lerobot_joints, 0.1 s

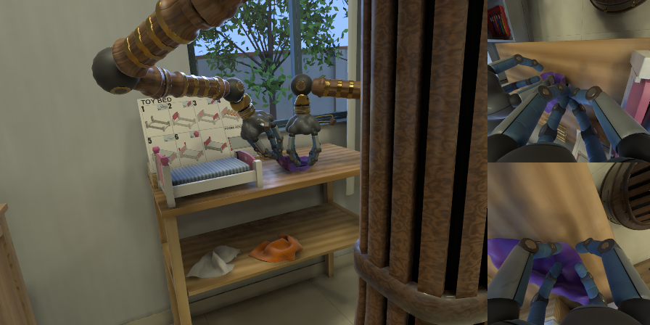R joints 45 51 -89 104 53 -99 -48, 618 -137 801, -1 0 -100, -23 97 0, 45, tips 0 -32 179, 32 0 179, 0 32 179, -32 0 179. L joints 41 72 -105 104 83 -54 15, 617 -13 847, -2 -50 -87, -69 64 -35, 0, tips 0 9 179, 12 2 179, 0 -10 181, -11 -2 180. Torso joints 345. Base. Camera -446 514 1144, 90 -34 -26, -37 -92 -8
{"right_j1.pos": 45.1, "right_j2.pos": 51.4, "right_j3.pos": -89.4, "right_j4.pos": 104.4, "right_j5.pos": 52.6, "right_j6.pos": -99.3, "right_j7.pos": -47.5, "right_grip.pos": 23, "right_thumb_x.pos": 0.0, "right_thumb_y.pos": -31.9, "right_thumb_z.pos": 178.8, "right_index_x.pos": 32.2, "right_index_y.pos": -0.2, "right_index_z.pos": 178.8, "right_middle_x.pos": -0.2, "right_middle_y.pos": 32.3, "right_middle_z.pos": 178.7, "right_ring_x.pos": -32.1, "right_ring_y.pos": 0.1, "right_ring_z.pos": 178.9, "left_j1.pos": 40.9, "left_j2.pos": 72.3, "left_j3.pos": -104.8, "left_j4.pos": 104.4, "left_j5.pos": 83.3, "left_j6.pos": -53.9, "left_j7.pos": 15.0, "left_grip.pos": 0, "left_thumb_x.pos": 0.0, "left_thumb_y.pos": 9.5, "left_thumb_z.pos": 178.6, "left_index_x.pos": 11.7, "left_index_y.pos": 1.9, "left_index_z.pos": 179.2, "left_middle_x.pos": -0.2, "left_middle_y.pos": -10.0, "left_middle_z.pos": 180.6, "left_ring_x.pos": -11.1, "left_ring_y.pos": -1.6, "left_ring_z.pos": 179.7, "t1.pos": 344.5, "forward.pos": 0.0, "left.pos": 0.0, "turn_left.pos": 0.0}

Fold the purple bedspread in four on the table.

{"right_j1.pos": 45.3, "right_j2.pos": 50.8, "right_j3.pos": -90.1, "right_j4.pos": 103.7, "right_j5.pos": 51.6, "right_j6.pos": -98.2, "right_j7.pos": -47.9, "right_grip.pos": 23, "right_thumb_x.pos": 0.0, "right_thumb_y.pos": -32.3, "right_thumb_z.pos": 179.1, "right_index_x.pos": 32.6, "right_index_y.pos": -0.2, "right_index_z.pos": 178.9, "right_middle_x.pos": -0.2, "right_middle_y.pos": 31.9, "right_middle_z.pos": 178.9, "right_ring_x.pos": -32.0, "right_ring_y.pos": 0.1, "right_ring_z.pos": 179.0, "left_j1.pos": 40.9, "left_j2.pos": 72.3, "left_j3.pos": -104.8, "left_j4.pos": 104.4, "left_j5.pos": 83.3, "left_j6.pos": -53.9, "left_j7.pos": 15.0, "left_grip.pos": 0, "left_thumb_x.pos": 0.0, "left_thumb_y.pos": -11.0, "left_thumb_z.pos": 165.3, "left_index_x.pos": -18.6, "left_index_y.pos": -0.2, "left_index_z.pos": 157.9, "left_middle_x.pos": 0.1, "left_middle_y.pos": 22.9, "left_middle_z.pos": 156.4, "left_ring_x.pos": 20.2, "left_ring_y.pos": 0.3, "left_ring_z.pos": 157.3, "t1.pos": 344.5, "forward.pos": 0.1, "left.pos": 0.0, "turn_left.pos": 0.0}
